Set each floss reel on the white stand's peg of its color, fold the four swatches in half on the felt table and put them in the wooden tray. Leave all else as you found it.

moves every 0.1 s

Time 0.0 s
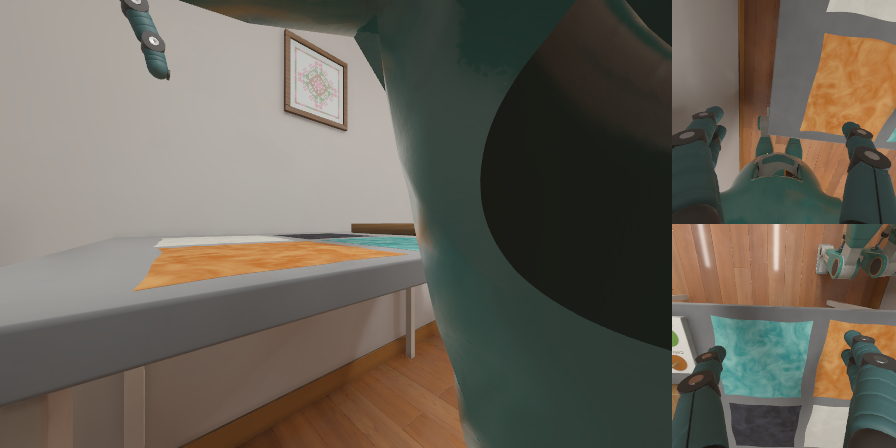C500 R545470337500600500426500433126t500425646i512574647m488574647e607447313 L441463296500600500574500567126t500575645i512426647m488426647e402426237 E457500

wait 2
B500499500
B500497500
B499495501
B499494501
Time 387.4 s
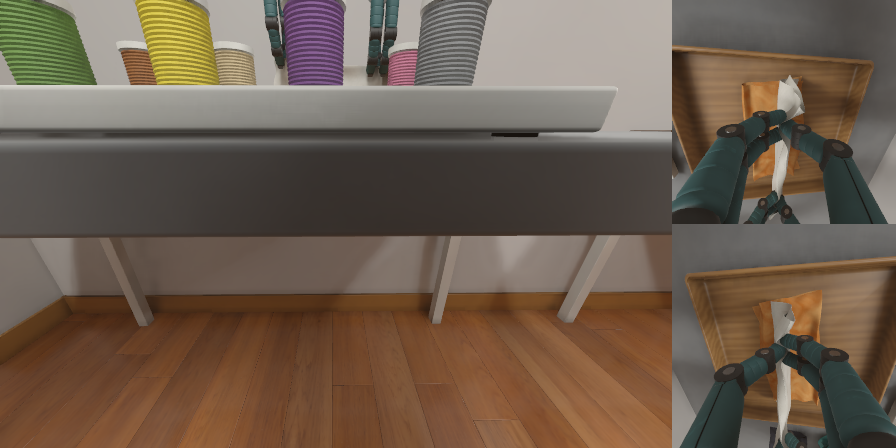C523 R519474370500599514502514401000t500493646i512504647m488504647e570439311 L478472370500599514498486599000t500505645i512495647m488494647e430438310 E500523

R503506494 L502506507
R503506494 L502507507
R502506494 L501508505
R502507494 L501509502
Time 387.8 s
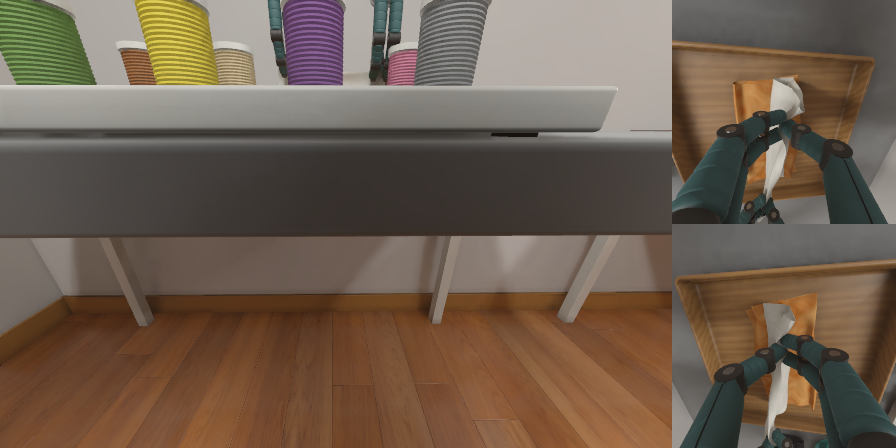C523 R520476367500599515502515401000t500493646i512504647m488504647e573440311 L479475372500599513498487599000t500505645i512495647m488494647e432439310 E500523

R502507493 L501509498
R502506493 L500509495
R501506493 L500508493
R501506494499500500500 L500508493
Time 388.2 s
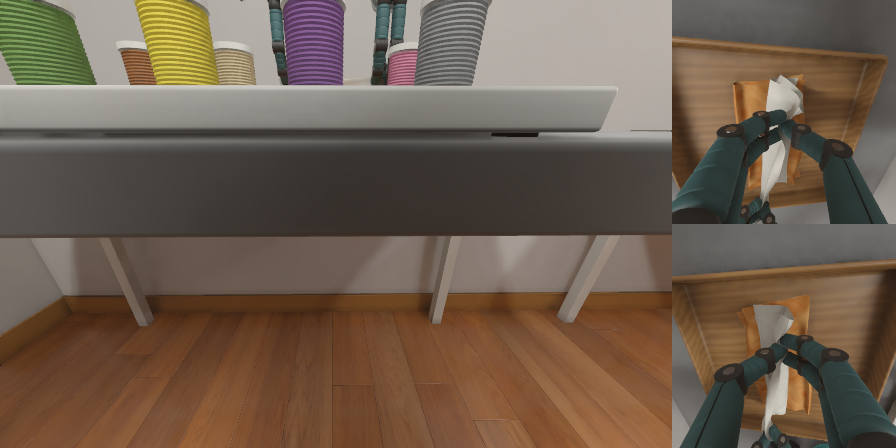C523 R520479364500599515502515401000t500493646i512504647m488504647e577441311 L480480371500599514498486599000t500505645i512495647m488494647e430441311 E500523

R502507494 L500508493
R501507493 L500508493
R501506493 L500507492
R501505493 L500506492
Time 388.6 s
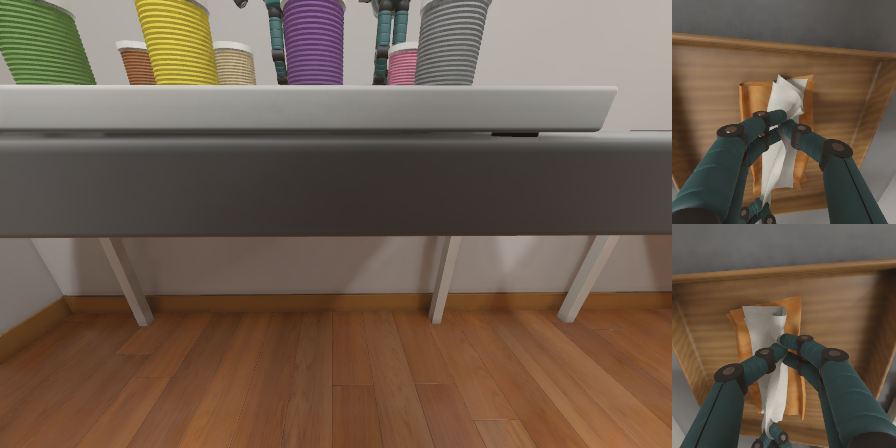C523 R521482361500599514502514401000t500493646i512504647m488504647e579443310 L480483368500599514498486599000t500505645i512495647m488494647e427443310 E500523

R501506493 L500505492
R501506493 L500505491
R501505493 L500505492
R501504494 L500505493
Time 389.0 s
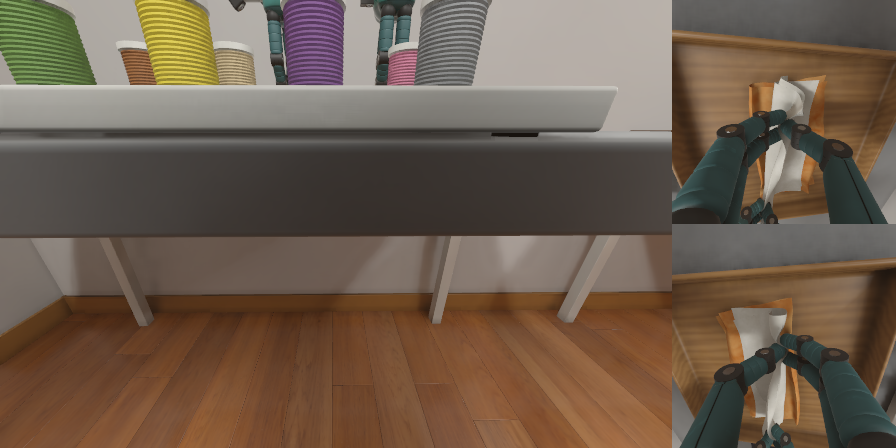C523 R521484359500599514502514401000t500493646i512504647m488504647e582444310 L480485364500599514498486599000t500505645i512495647m488494647e424444310 E500523

R501503496 L500504495
R501502497 L500502496
R500502498 L499501498
R500501499
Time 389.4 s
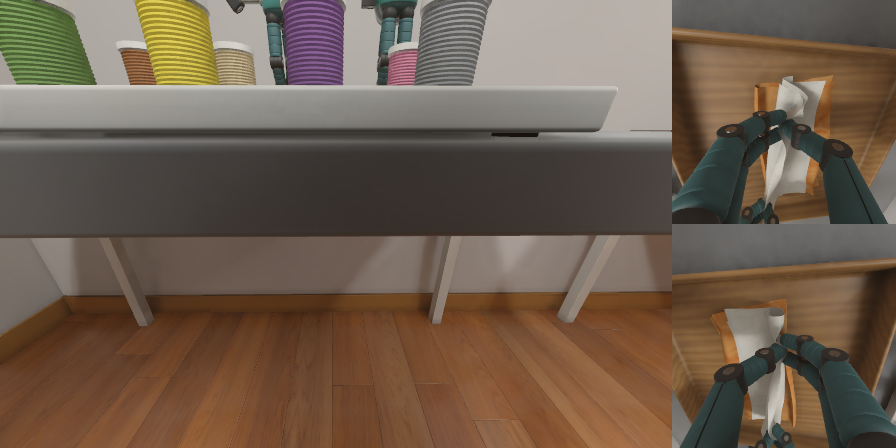C523 R521485357500599514502514401000t500493646i512504647m488504647e583444310 L480486362500599514498486599000t500505645i512495647m488494647e422444310 E500523

hold
hold
R500500499 L500500498501500501500
R500501498501500500500 L500501496502500501500
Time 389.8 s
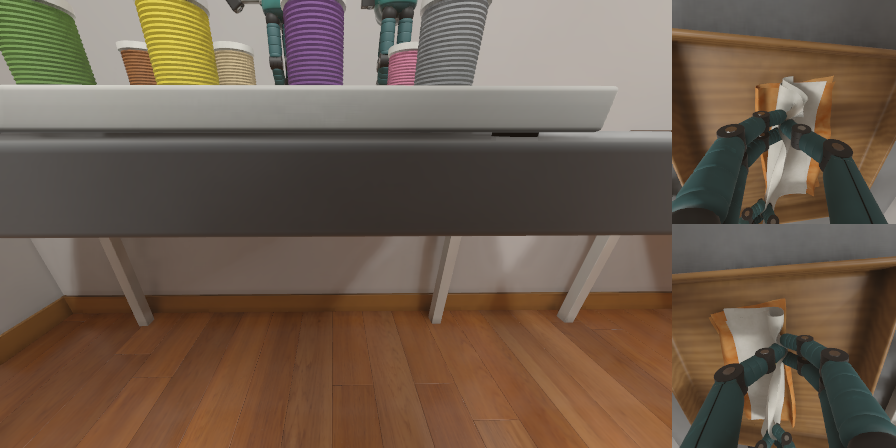C523 R521485357500599514502514401000t500493646i512504647m488504647e583444310 L480487362500599514498486599000t500505645i512495647m488494647e422444310 E500523

R501502497502500500500 L500501494503500500500
R501503496502499500500 L500502492503500500500
R501503495503500500500 L500502490503500500500
R500504494504500500500 L500503488504500500500
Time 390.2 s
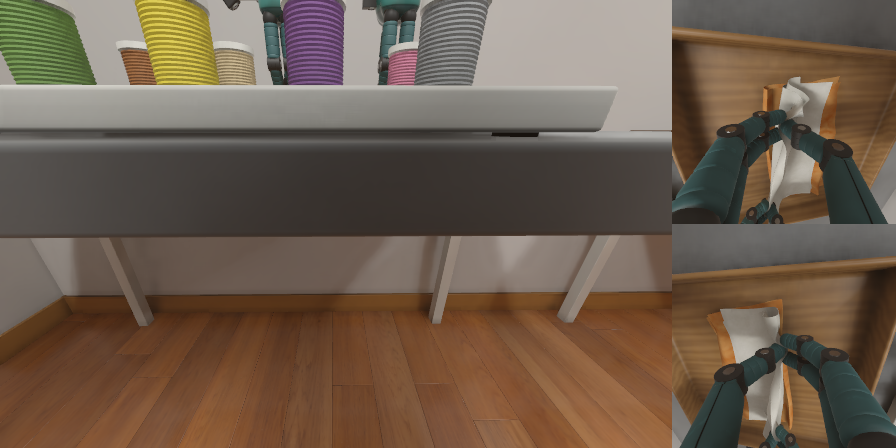C523 R521486355500598519502519402000t500493646i512504647m488504647e585444309 L480487358499598519499481598000t500505645i512495647m488494647e419444309 E500523

R500504493504500500500 L500503487505499500500
R500504493503500500500 L499503487505499500500
R501504494503500500500 L500504488504500500500
R500504495503500500500 L500504489504500500500
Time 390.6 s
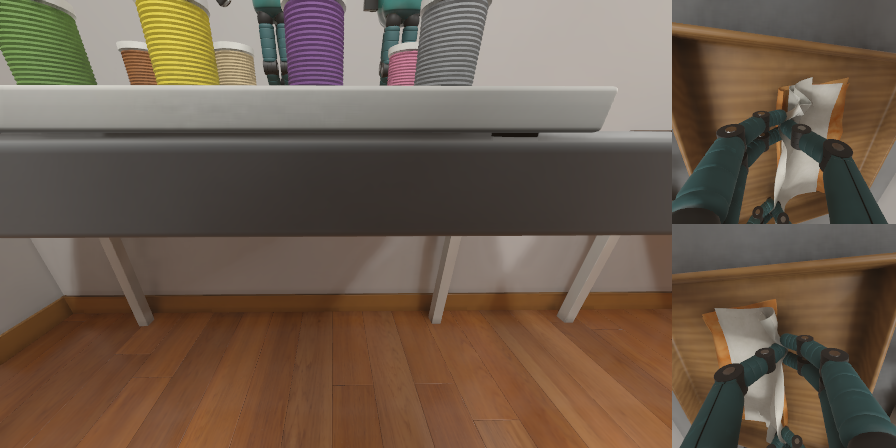C523 R522488352500597524502524403000t500493646i512504647m488504647e588445308 L480489353499596526498474596000t500505645i512495647m488494647e414444307 E500523

R500504495503500500500 L500504490504500500500
R500503496503500500500 L500504492503500500500
R501503497 L500504494502500500500
R501502498501500500500 L500503496
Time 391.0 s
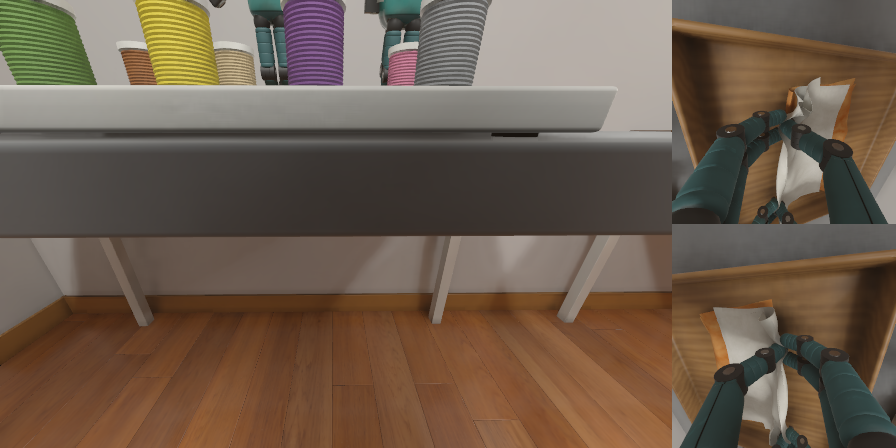C523 R522490351500596527502527404000t500493646i512504647m488504647e590445308 L480491349499595531498469595000t500505645i512495647m488494647e412445306 E500523

R500501499
hold
hold
R500500499499500500500t500519490i500487493m500487493 L500500498t500483490i500514493m500515492
R500499498t500504495i500501497m500501497 L500499497499500500500t500498496i500500497m500502496
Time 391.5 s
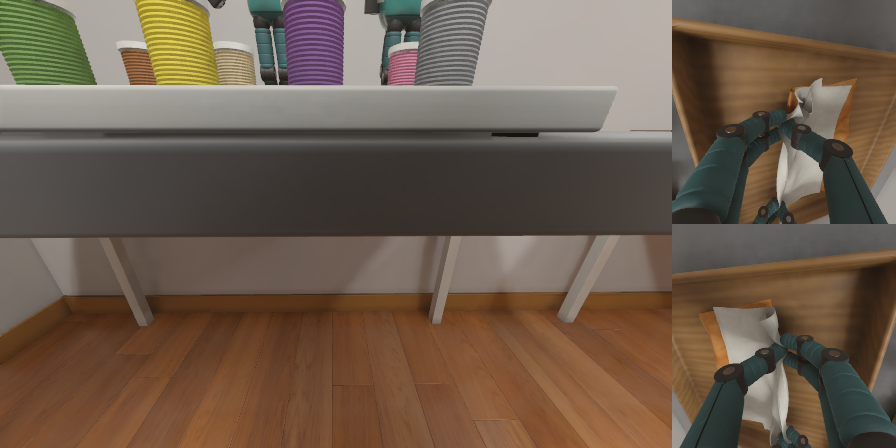C523 R521490350500596527502527404000t500493646i512504647m488504647e590445307 L480491349499595531498469595000t500505645i512495647m488494647e411445306 E500523

R500499497498500500500t500486500i500516500m500516500 L500499497498500500500t500516500i500485500m500486499
R500499497498500500500t500480500i500521500m500521500 L500499497498500500500t500522501i500480500m500481500
R500499497498500500500t500480501i500520501m500520501 L500499497498500500500t500521502i500481501m500481501
R500498497498500500500t500490500i500511500m500510500 L500498497498500500500t500511501i500490501m500490501
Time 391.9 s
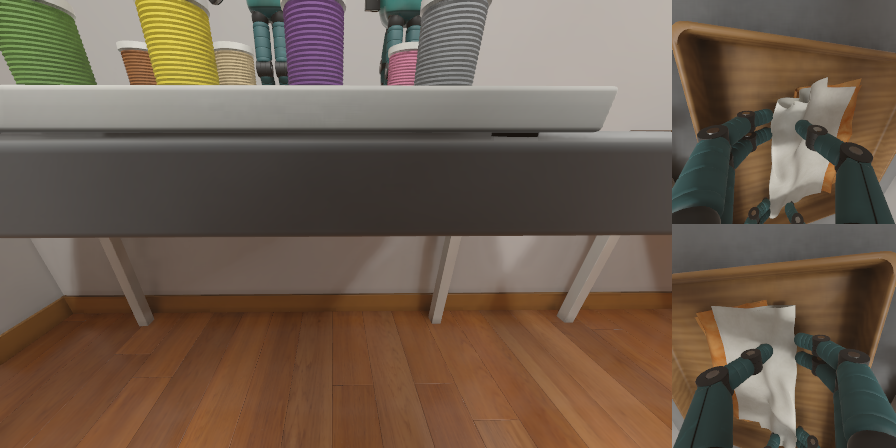C523 R522489349500597525502525403024t500479645i512519646m488520646e590445308 L480491348499596528498472596024t500521645i512480646m488480646e411445306 E500523

R500498497i500504500 L500498497498500500500t500503500m500496500
R500499497498500500500 L500499497498500500500i500499500
R500499497 L500499497497500500500
R500498497498500500500 L500498497
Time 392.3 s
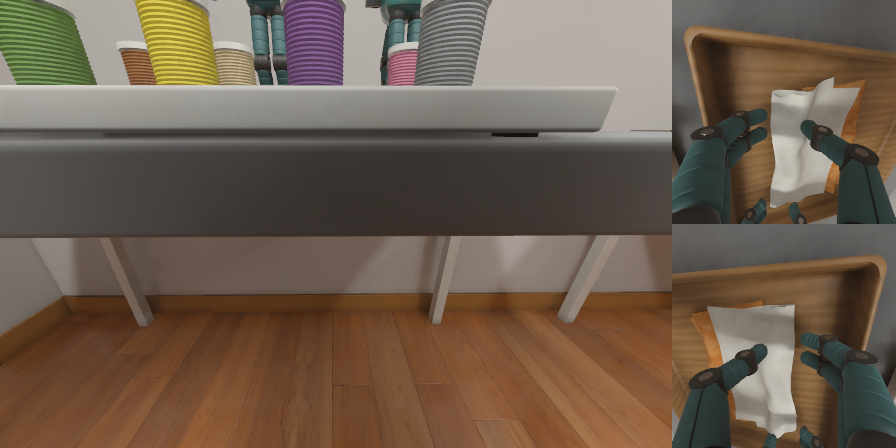C523 R522489348500598522502522402036t500473645i512526646m488526646e590445308 L480490346499597524498476597036t500527645i512474647m488474647e412445306 E500523

R500496498498500500500 L500496498498501500500
R500493499498500500500 L500494498497501500500
R500490499497500500500 L500490499496500500500
R500487500495500500500 L500487500495500500500
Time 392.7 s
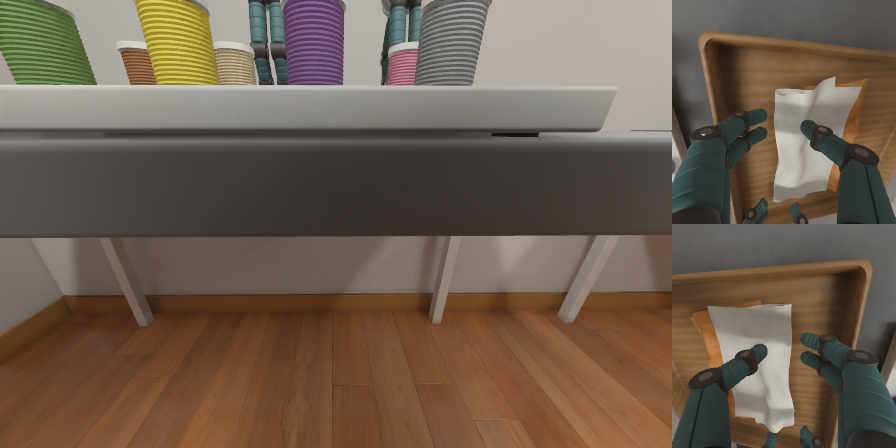C523 R522487347500598519502519402036t500473645i512526646m488526646e589444308 L480488345499598521499479598036t500527645i512474647m488474647e413443306 E500523

R500484504494500500500 L501484503493500500500
R500483508494500500500 L500483507492500500500e511490501
R500484509494500500500 L500484509493500500500
R500487508495500500500 L500487509495500500500
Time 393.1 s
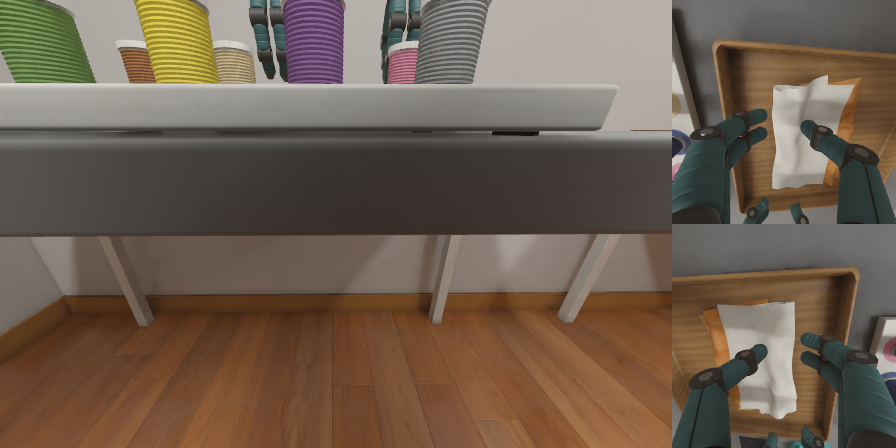C523 R522479349500600509502509400036t500473645i512526646m488526646e584441309 L480480348500600510498490600036t500527645i512474647m488474647e417440307 E500523

R499491507497500500500 L500491507496500500500
R500494505498500499500 L500494505497500500500
R500497502
R500499501
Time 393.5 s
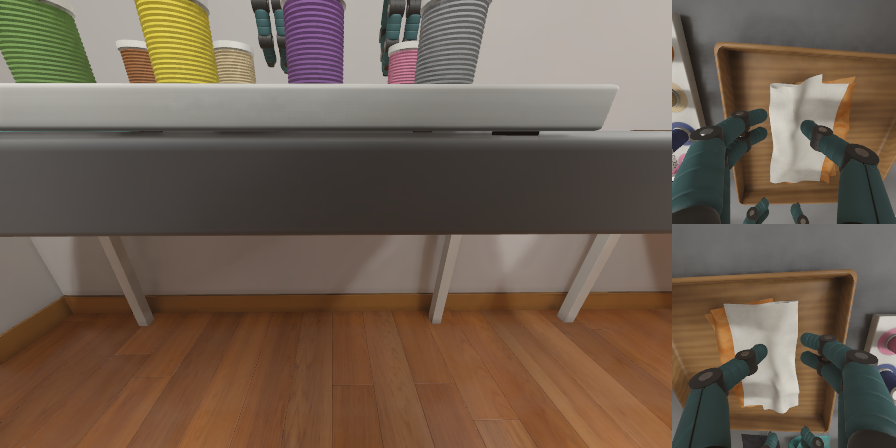C523 R522476351500600505502505400036t500473645i512526646m488526646e581440309 L480477350500600505498495600036t500527645i512474647m488474647e420439308 E500523

hold
hold
L499501502t500496500i500504500m500504500
L499502505499499500500t500497499i500502499m500503499
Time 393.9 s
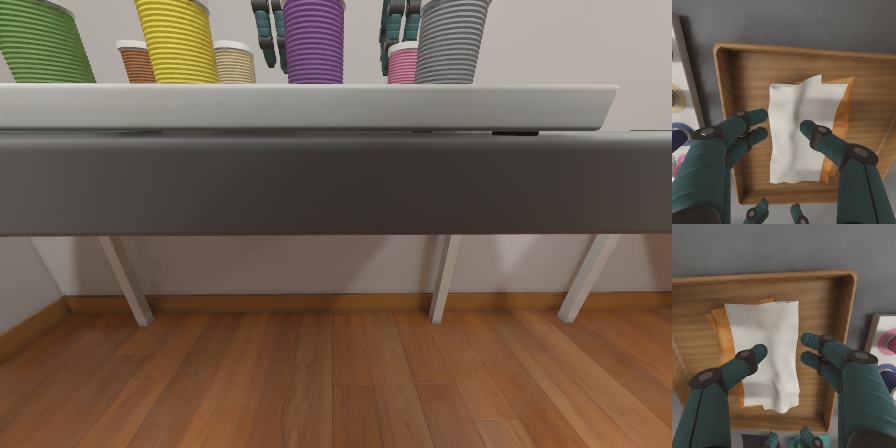C523 R522476351500600505502505400036t500473645i512526646m488526646e581440309 L480477350500600505498495600035t500526645i512474647m488474647e420439308 E500523

L498504508t500490497i500508498m500508498
L498506510499499500500t500498500i500501500m500502500
L497507512499498500500t500492498i500506499m500506499
L497508514498498500500t500503502i500499501m500499501
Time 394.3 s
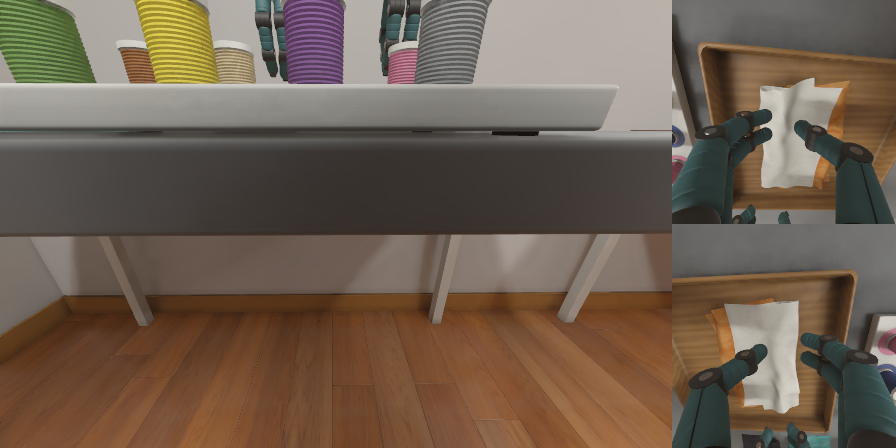C523 R522476351500600506502506400036t500473645i512526646m488526646e581440309 L479480355500600503496497600021t500518644i512480645m488481646e422440309 E500523

L497509515498498499500t500496500i500503500m500504500
L497509515498498499500t500504502i500498501m500498501
L496509514498498500500
L497510514499498500500
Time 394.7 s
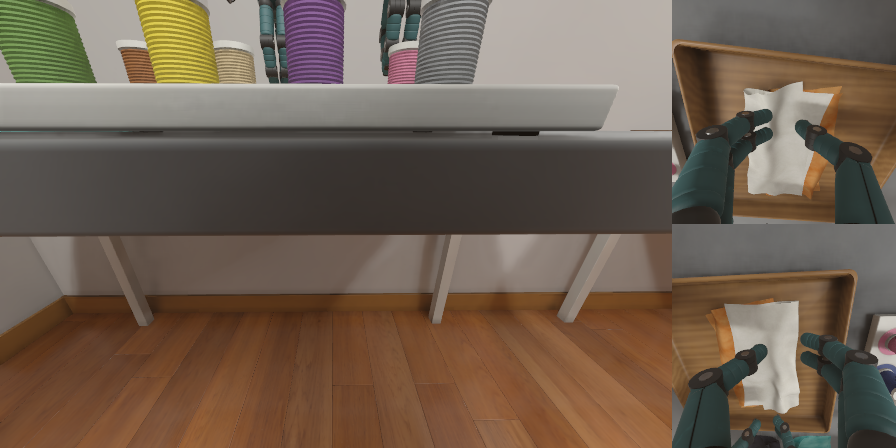C523 R522476351500600506502506400036t500473645i512526646m488526646e581440309 L478484361500600500493500600025t500521645i512479646m488480646e425443310 E500523

L497511513499497500500
L498513511498498500500
L498515508498498500500
L499515505499498500500
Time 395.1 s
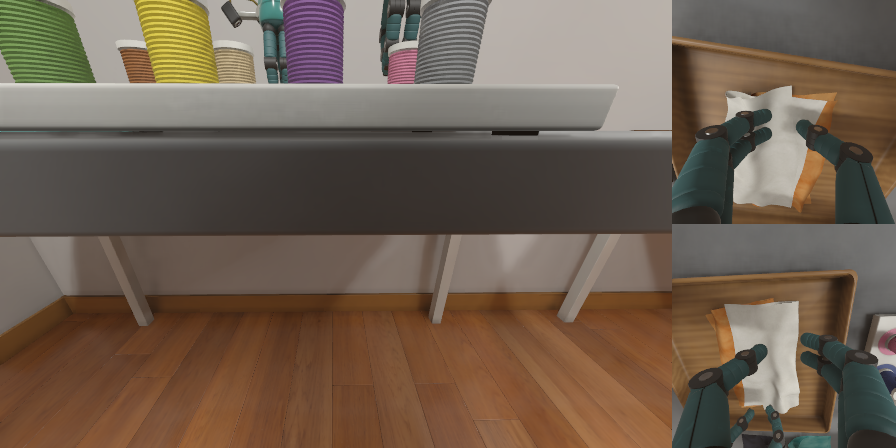C523 R522476351500600506502506400036t500473645i512526646m488526646e581440309 L477489365500600497490503599026t500522646i512479646m488479647e428446312 E500523

L500512502499498500500
L500510501
L500507500
L500505500
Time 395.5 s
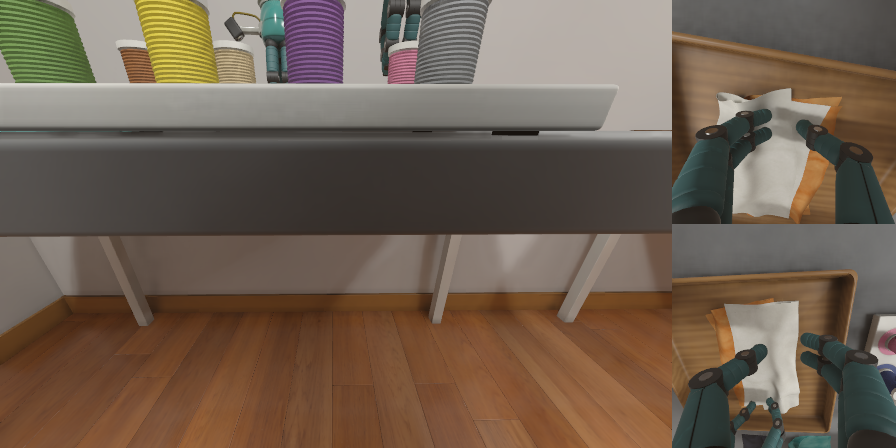C523 R522476351500600506502506400036t500473645i512526646m488526646e581440309 L477493366500600496488504599026t500522646i512479646m488479647e428448312 E500523

hold
hold
L500500500499500500500
hold
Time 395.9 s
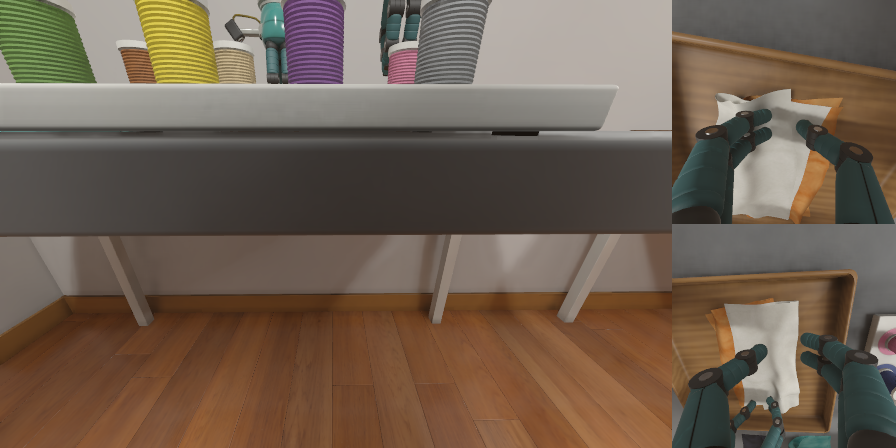C523 R522476351500600506502506400036t500473645i512526646m488526646e581440309 L477494366500600496488504599026t500522646i512479646m488479647e429448312 E500523

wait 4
L500501500
hold
hold
L500501500
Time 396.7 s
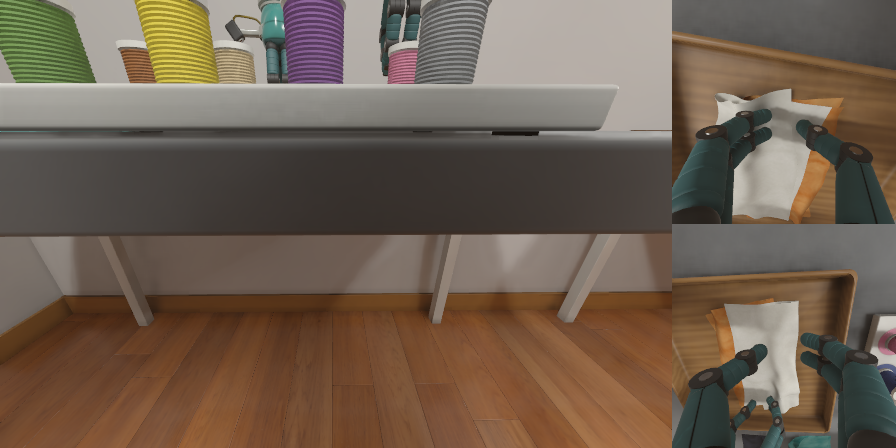C523 R522476351500600506502506400036t500473645i512526646m488526646e581440309 L477494366500600496488504599026t500522646i512479646m488479647e429448312 E500523

hold
L500501500
hold
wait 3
L500501500
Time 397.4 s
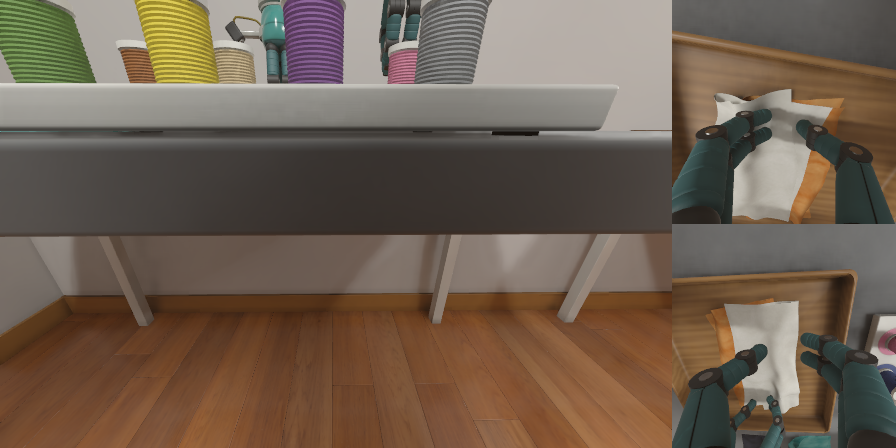C523 R522476351500600506502506400036t500473645i512526646m488526646e581440309 L477495366500600496488504599026t500522646i512479646m488479647e429449312 E500523

hold
L500501500
L500501500
hold
L500501500
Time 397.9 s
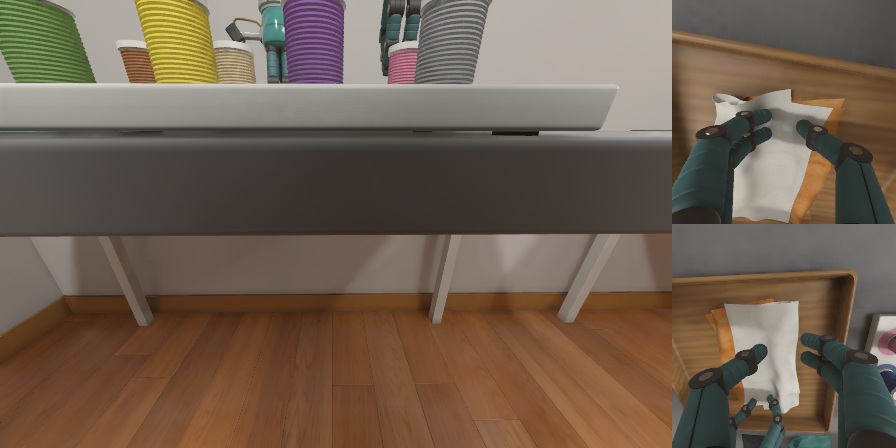C523 R522476351500600506502506400036t500473645i512526646m488526646e581440309 L477495366501600496488504599026t500522646i512479646m488479647e429449312 E500523

hold
L500501499
hold
L500501500
hold
L500501500
hold
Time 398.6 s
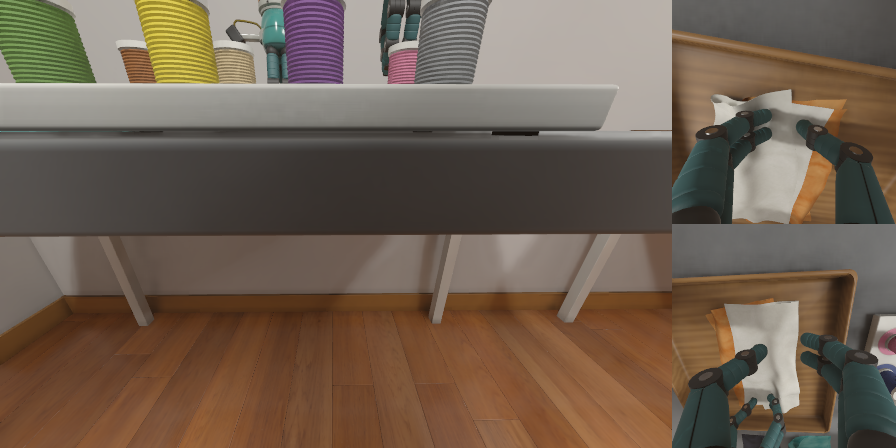C523 R522476351500600506502506400036t500473645i512526646m488526646e581440309 L477496366501600496488505599026t500522646i512479646m488479647e428449312 E500523

hold
Lt500495500i500504500m500504500
L500500499m500505500
L500500498t500494500i500505500m500505500
L500500497t500494500i500505500m500505500
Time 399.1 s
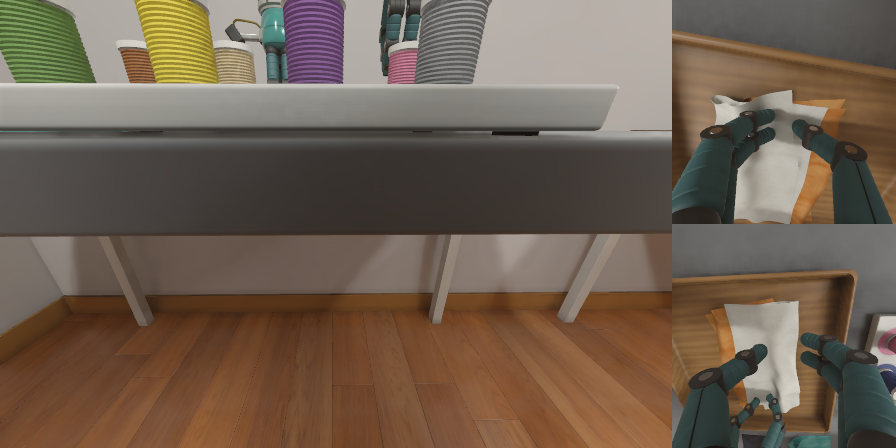C523 R522476351500600506502506400036t500473645i512526646m488526646e581440309 L477496365500600496488504599016t500517646i512483646m488484647e428449312 E500523

L500501497t500494500i500505500m500505500
L501501497t500494500i500505500m500505500
L501500497t500494500i500505500m500505500
L500500497t500494500i500505500m500505500
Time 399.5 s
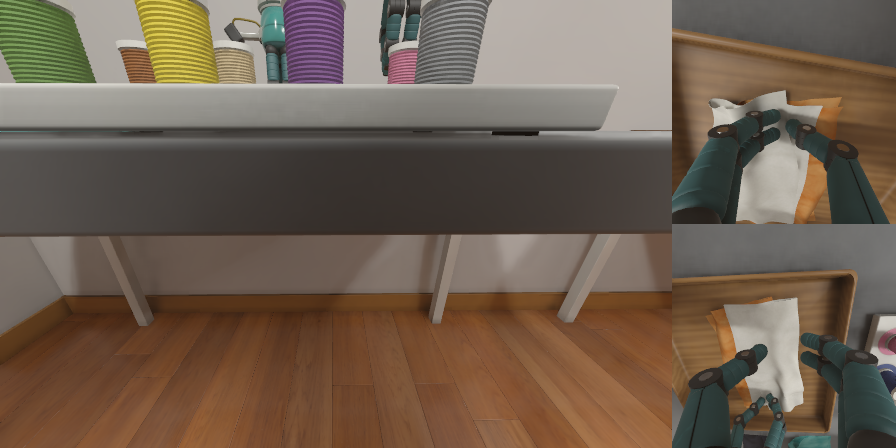C523 R522476351500600506502506400036t500473645i512526646m488526646e581440309 L477496364500600496488504599003t500509646i512489647m488489647e427449312 E500523

L500501498t500494500i500505500m500505500
L500500498t500494500i500505500m500505500
L500500497t500494500i500505500m500505500
Li500505500m500505500
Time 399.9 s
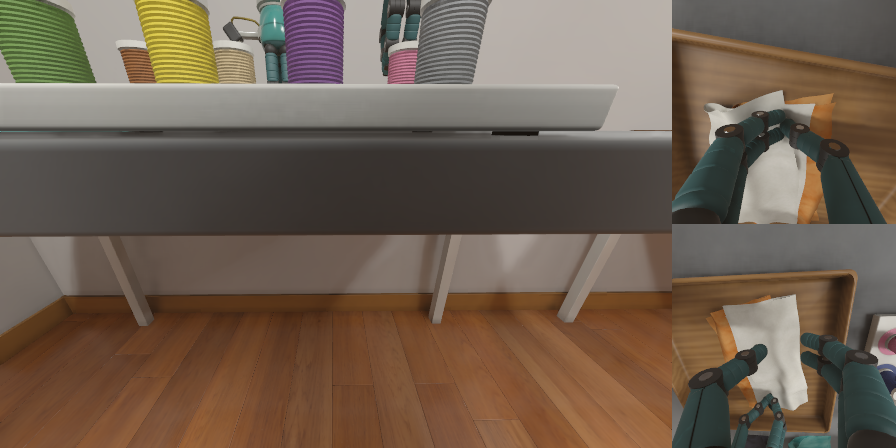C523 R522476351500600506502506400036t500473645i512526646m488526646e581440309 L477496363501600496488504599000t500504646i512494647m488494647e426449312 E500523

Li500506500m500506500
Lt500497499i500502499m500502499
Lt500489495i500508496m500508496
Lt500482490i500513493m500514493
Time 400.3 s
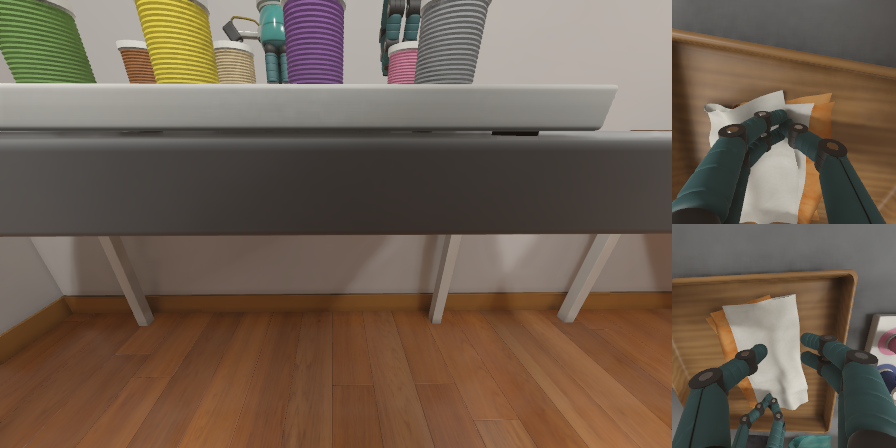C523 R522476351500600506502506400036t500473645i512526646m488526646e581440309 L477496363501600496488505599000t500502646i512496647m488496647e426449312 E500523

Lt500477486i500518491m500518490
Lt500479487
hold
Lt500481488i500516492m500516492
hold
L500498500
L500496500
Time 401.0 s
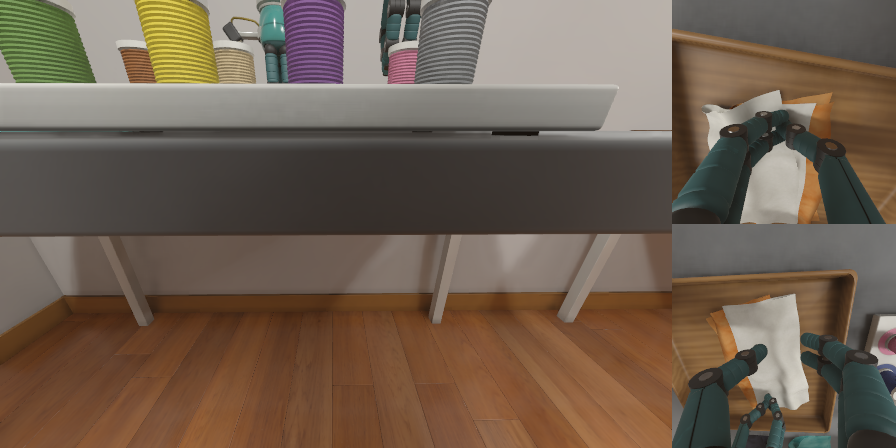C523 R522476351500600506502506400036t500473645i512526646m488526646e581440309 L477496363501600495488505599000t500499645i512497646m488498646e426449312 E500523

L500494500
L500495500
L500497500
Lt500506500i500499500m500498500
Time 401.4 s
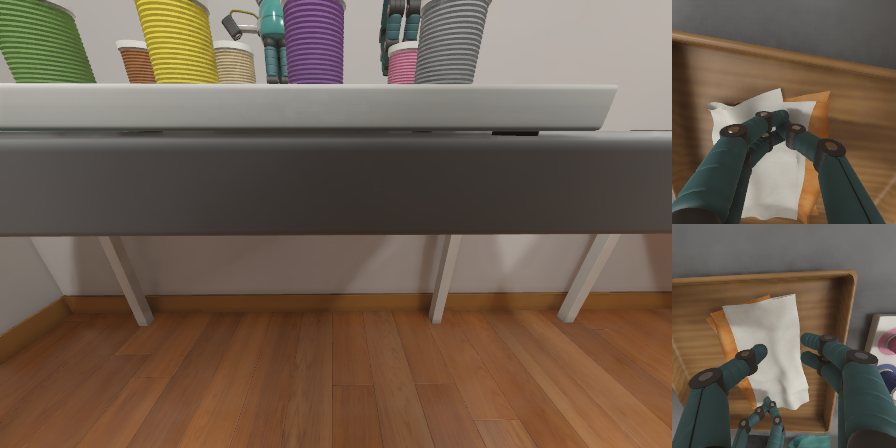C523 R522476351500600506502506400036t500473645i512526646m488526646e581440309 L477494363501600495488505599000t500499645i512497646m488498646e426448312 E500523

hold
Lt500504500
Lt500493496i500506497m500505497
Lt500491496i500507497m500506497
Lt500495498i500504498m500503498
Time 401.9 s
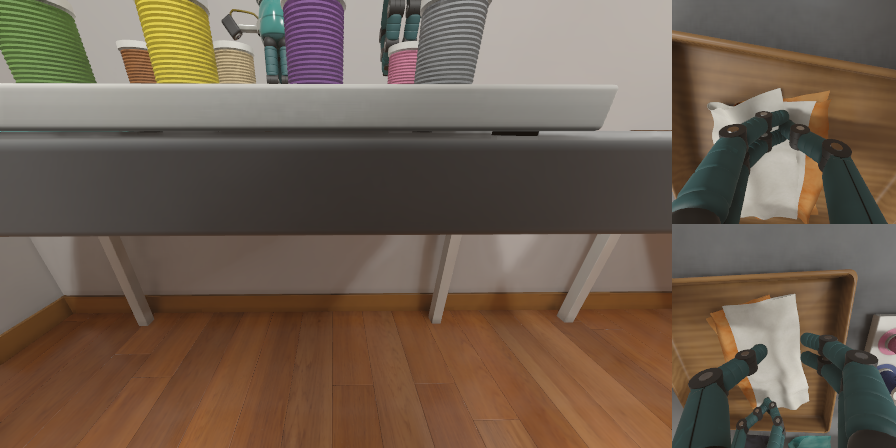C523 R522476351500600506502506400036t500473645i512526646m488526646e581440309 L477494363501600495488505599000t500503644i512497646m488498646e426448312 E500523

L502498500501498500500t500501500i500499500m500498500
L504496501501497500500t500512501i500489501m500488501
L507494501501496500500t500519501i500482501m500482501
L509493501500495500500t500518501i500483501m500483501
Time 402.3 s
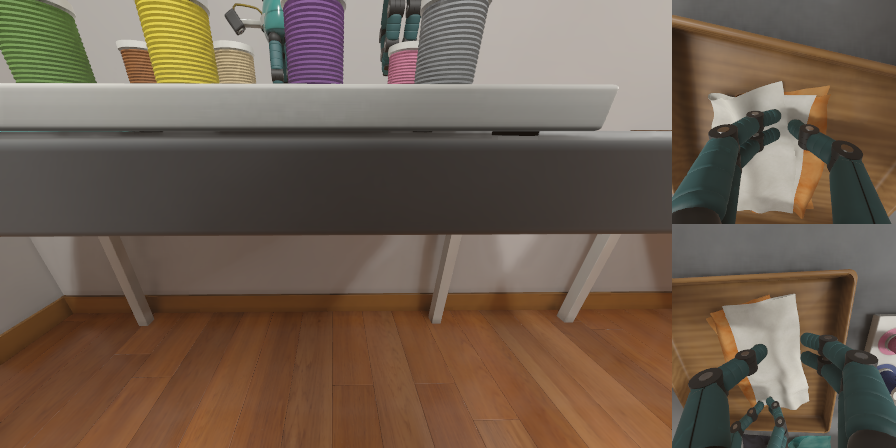C523 R522476351500600506502506400036t500473645i512526646m488526646e581440309 L479492363501600497483503598014t500516645i512485647m488485646e427447312 E500523

L510493502501495500500
L511494502501495500500
L512497502501494501500t500501500i500499500m500499500
L513500502501494501500
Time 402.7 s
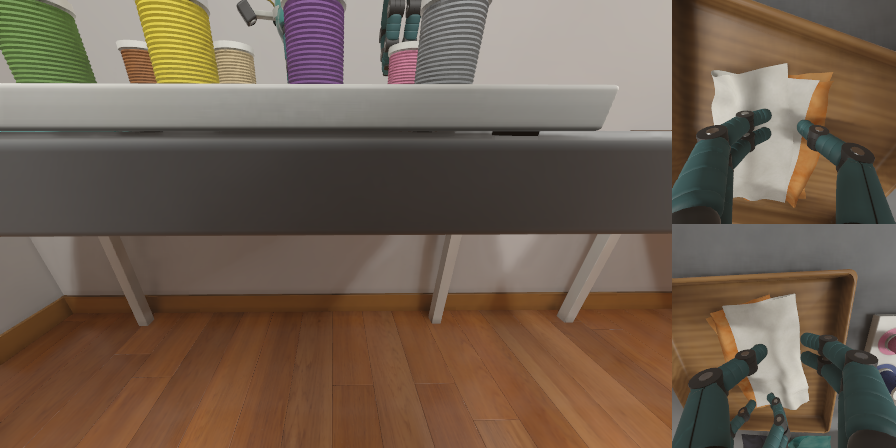C523 R522476351500600506502506400036t500473645i512526646m488526646e581440309 L483490364500600498476502597028t500523645i512478647m488478647e432446312 E500523

L511504503501494500500
L509507502501495500500
L506510501500497500500
L503510501500498500500
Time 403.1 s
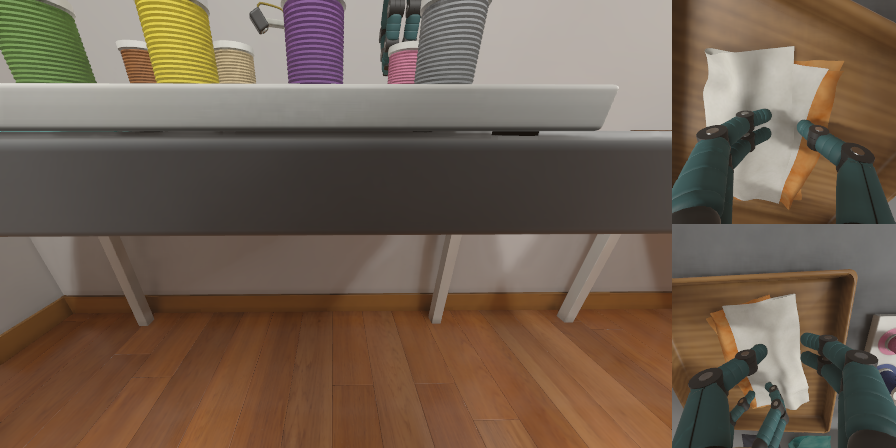C523 R522476351500600506502506400036t500473645i512526646m488526646e581440309 L487493365500600499469501595028t500523645i512478647m488478647e436447313 E500523

L501508501
L500506500
hold
hold
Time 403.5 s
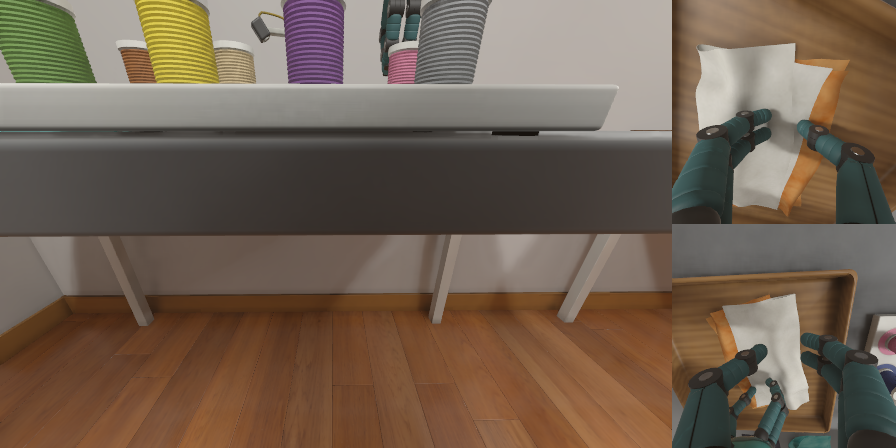C523 R522476351500600506502506400036t500473645i512526646m488526646e581440309 L487495365500600499468501595028t500523645i512478647m488478647e435448313 E500523

hold
L500500500
L500501500
hold
L500501500
L500501500
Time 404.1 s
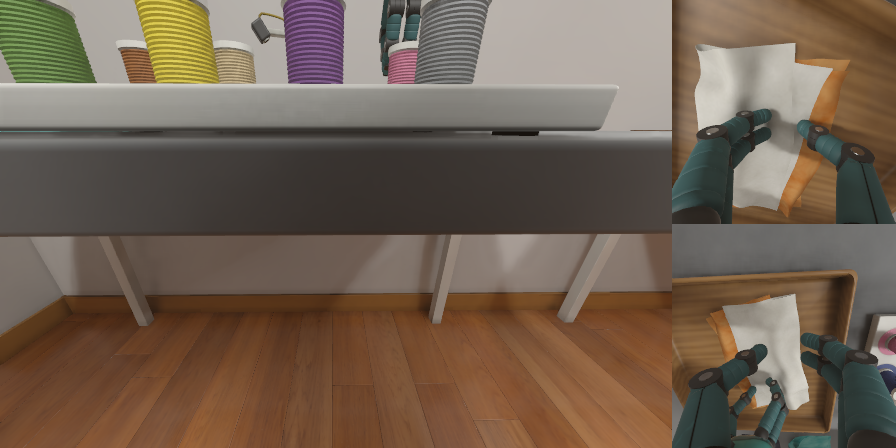C523 R522476351500600506502506400036t500473645i512526646m488526646e581440309 L487496365500600499468501595028t500523645i512478647m488478647e435449313 E500523

L500501500
L500501500
L500502500
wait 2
L500502500
Lt500499500
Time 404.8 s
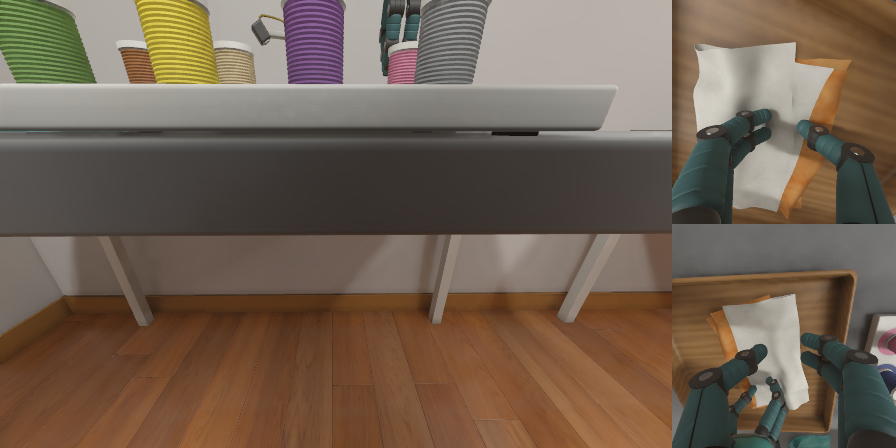C523 R522476351500600506502506400036t500473645i512526646m488526646e581440309 L487496365500600499468501595027t500523645i512479647m488479647e435449313 E500523

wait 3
Lt500495500i500505500m500505500
L500501501
L499501502t500495500i500505500m500505500
L499501502t500495500i500505500m500505500
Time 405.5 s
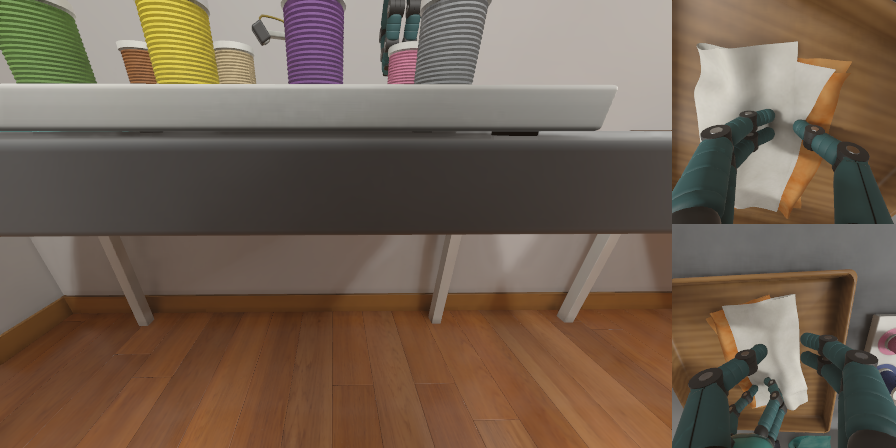C523 R522476351500600506502506400036t500473645i512526646m488526646e581440309 L487496365500600499468501595019t500518645i512482647m488483647e435449313 E500523

L499501502t500495500i500505500m500505500
L500501502t500495500i500506500m500505500
L500501502t500495500i500506500m500505500
L499501502t500495500i500506500m500505500
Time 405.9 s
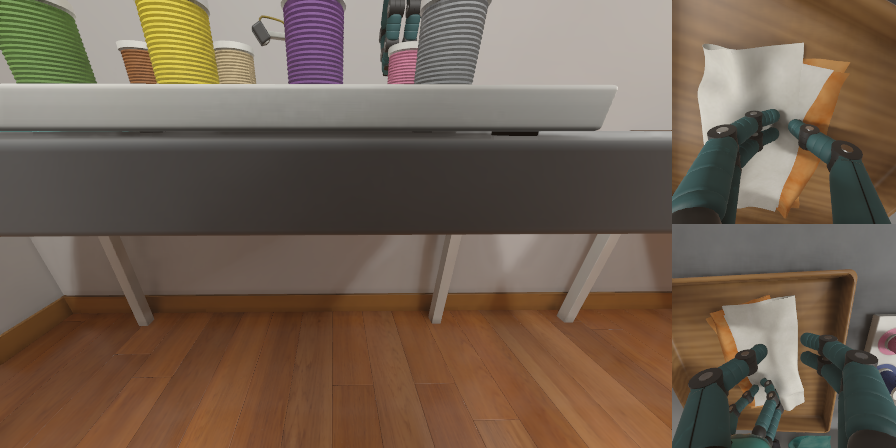C523 R522476351500600506502506400036t500473645i512526646m488526646e581440309 L487496366500600499468501595009t500513646i512487647m488487647e436449313 E500523

L499501502t500495500i500506500m500506500
L499502502t500495500i500506500m500506500
L499502502t500494499i500507499m500506499
Lt500493499i500503499m500507499
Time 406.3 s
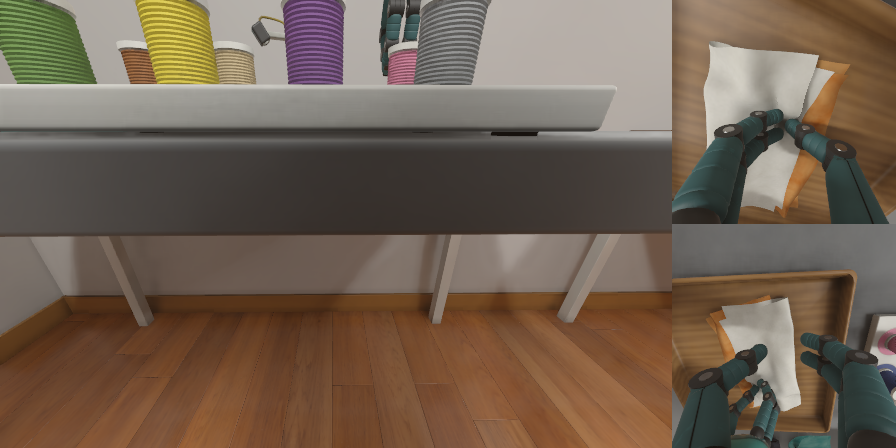C523 R522476351500600506502506400036t500473645i512526646m488526646e581440309 L487496366500600499468501595000t500509646i512492648m488493647e436449313 E500523

L500501501t500495499i500501499m500506499
Lt500495498i500504499m500504499
Lt500487494i500511496m500510495
Lt500480489i500516493m500516492
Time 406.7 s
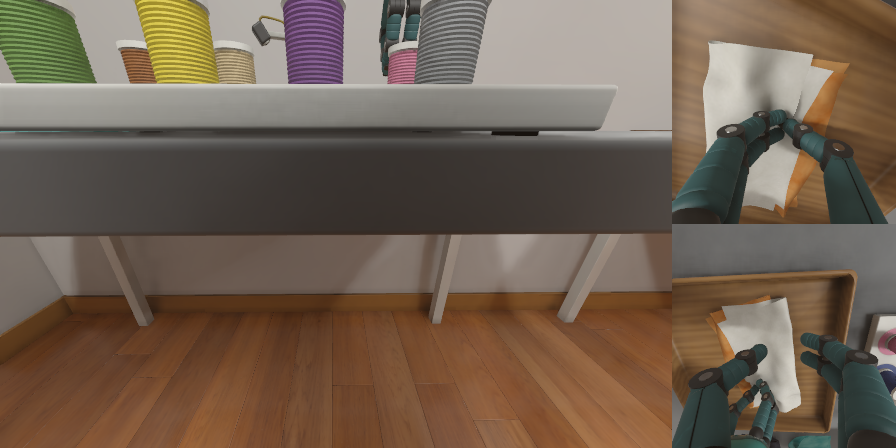C523 R522476351500600506502506400036t500473645i512526646m488526646e581440309 L487496367500600499468501595000t500507646i512496646m488494648e436449313 E500523

Lt500478487i500516492m500519490
hold
hold
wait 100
R499501502t500508500i500492500m500493500 L499500500t500482490i500508495m500516492
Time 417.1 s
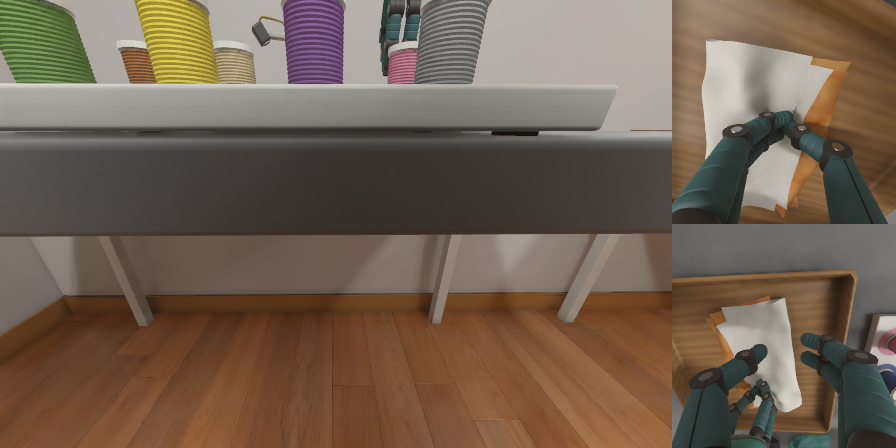C523 R522476351500600506502506400036t500473645i512526646m488526646e581440309 L487496367500600499468501595000t500506645i512501644m488494647e436449313 E500523

R499502504t500502500i500499500m500499500e498495499 L499498500t500493495i500498499m500506496
R499503507t500508498i500494499m500494499e497495499 L499495501t500506499i500487501m500495498
R500503509t500504500i500495500m500496500e496496500 L498493502t500511500i500484502m500491499
R499505511i500496501 L496493503501500500500t500513501m500490500
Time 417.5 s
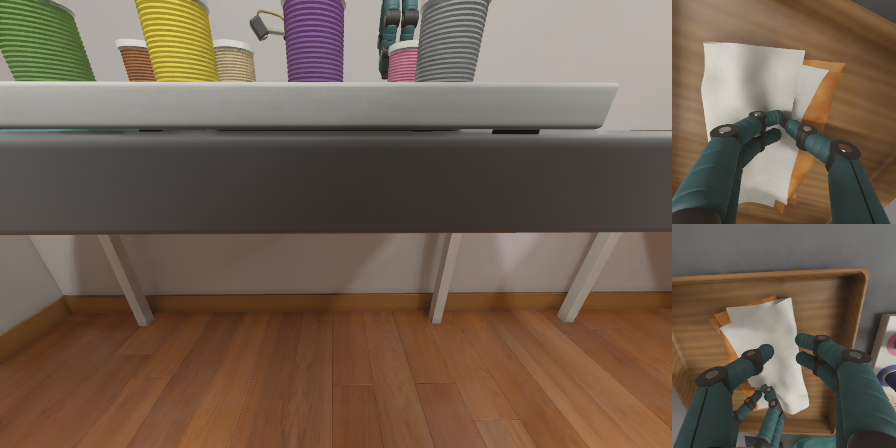C523 R521477355500600505502505400022t500481645i512519646m488520646e580438309 L486494367500600499468501595007t500512645i512489646m488488646e437448313 E500523

R498505513499500500500t500502501i500496501m500497501 L494493504t500507501m500494501
R498506514499499500500t500503501i500496500m500496501 L493494504502500501500
R498505514t500501500i500498499m500499500 L492495505503499501500
R498505514499499500500t500509497i500492498m500493498 L492495505503499501500
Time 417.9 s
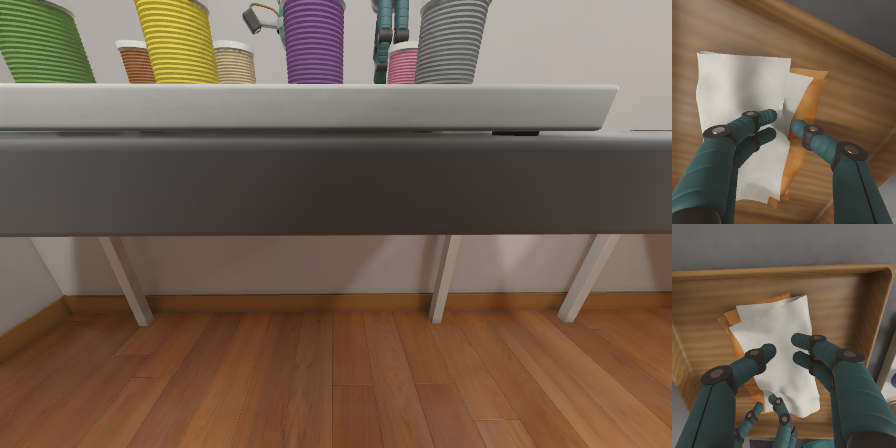C523 R520480360500600504503504400016t500483645i512516646m488517647e575440311 L483491369499600502467497594016t500517645i512484646m488484646e435447313 E500523

R498505514t500501500i500499500m500499500 L492495505503499501500
R498506513499499500500t500505499i500496499m500495499 L492497505503499501500
R498506514t500497502i500502501m500501501 L491498505503499501500
R498506514500499500500 L491499505502499501500
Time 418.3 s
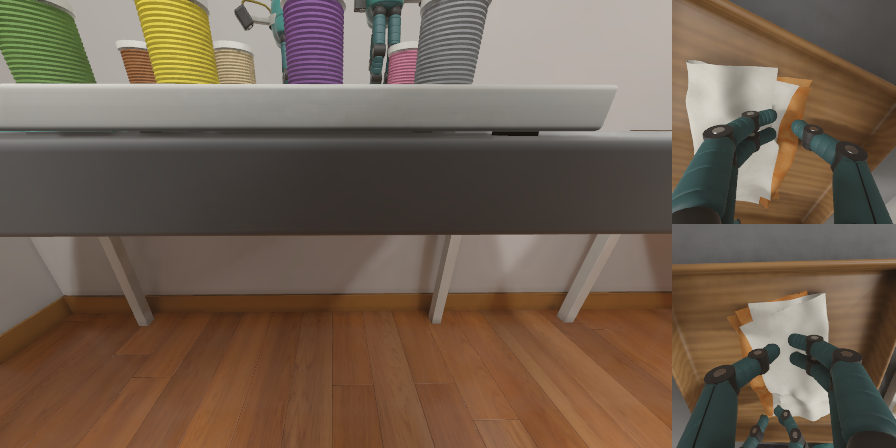C523 R519482366500600502504502400010t500486645i512513646m488514646e569441312 L479490371498600507466493594016t500517645i512484646m488484646e432445312 E500523

R499505514500499500500t500497501 L491500505502499501500
R499506513499499500500 L491501505503499501500
R498507512i500501500 L491502505503499501500
R498510509500499500500 L492504505503499501500
